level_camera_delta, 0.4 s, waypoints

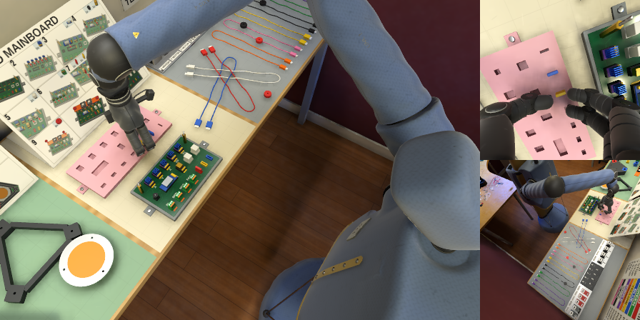R -263 849 572, 5 100 -3, 56 -5 -83, 21, tips 0 -23 159, 15 20 160, -15 20 160. Base. Camera 1618, 2 85 52, 100 -3 0

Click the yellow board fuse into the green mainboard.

R500512500500500500499t500500501i500500500m500500500 B500500500
